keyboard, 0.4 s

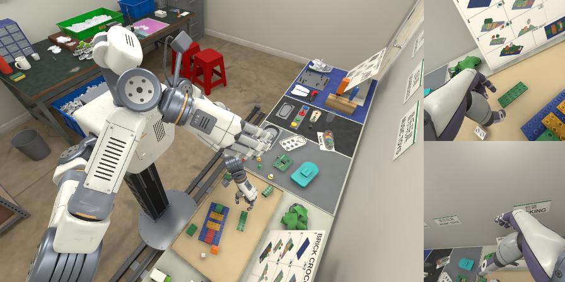R 72 328 321, 61 62 50, 66 -4 -75, 96, tips 15 -12 123, 21 106 124, 4 106 125, -13 107 122, -28 104 102. L 145 970 417, -14 97 -21, -83 0 55, 28, tips 15 -16 124, 15 -75 125, 7 -44 75, -10 -40 66, -21 -39 60. Base. Camera 1052, 0 77 64, 100 0 0

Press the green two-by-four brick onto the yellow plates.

L> d74 f1 w55 k6 e6 j5 x1 thumb -1 2 0 index -1 -6 1 ring 0 -1 0 little 0 0 -1
